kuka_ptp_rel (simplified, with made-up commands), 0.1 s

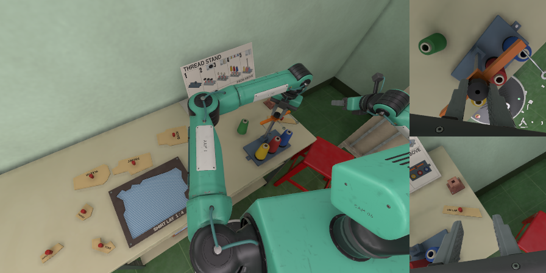R joints 29 73 -12 131 -121 80 43, 544 -399 307, 70 1 -71, 1 -100 0, 41. L joints 90 -3 -84 76 -91 96 40, 564 -148 240, 0 1 -100, -62 -78 -1, 26. Torso joints 650. Base. Camera 51 298 913, 54 -13 -83, -16 -99 5

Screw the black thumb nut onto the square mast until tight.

L: PTP_REL {A1 0.14, A2 -0.28, A3 -0.18, A4 -0.55, A5 0.41, A6 0.40, A7 -12.25}
L: GRIP(0.0)
